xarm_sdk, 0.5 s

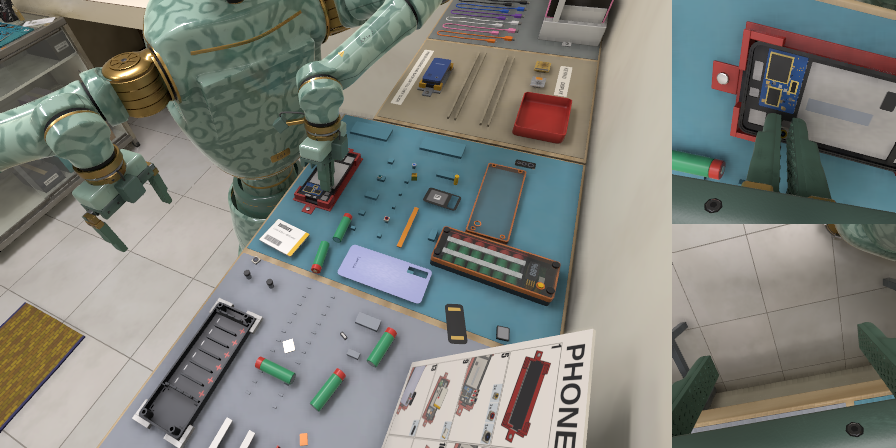R 342 -359 100, 0 1 -100, -50 87 1, 110. L 423 -12 34, 7 -10 -99, -48 87 -12, 7. Base. Camera 941 -293 610, -56 31 -77, 57 81 -9
right.set_servo_cartesian([342.0, -358.7, 99.5, 179.5, 0.0, -150.1])
right.set_gripper_position(850)
left.set_servo_cartesian([422.5, -12.1, 33.8, -173.2, 0.8, -151.2])
left.set_gripper_position(55)
base.move(0.0, 0.0, 0.0)

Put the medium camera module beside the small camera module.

left.set_servo_cartesian([418.3, -11.9, 27.4, -173.1, 0.8, -151.2])
left.set_gripper_position(51)
base.move(0.1, -0.1, 0.0)
